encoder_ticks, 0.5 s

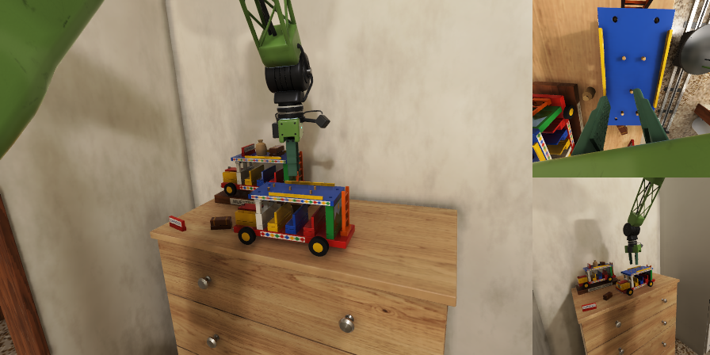R joints -7 41 99 0 41 79, 870 104 176, -1 0 -100, -95 -32 1, 38. Torso joints 816. Base. Camera 148 -239 391, 83 49 -27, 49 -87 -8
1964,2512,3174,2045,2512,2945,38,816,0,0,2048

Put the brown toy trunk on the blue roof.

1954,2506,3219,2045,2470,2867,44,816,0,0,2048
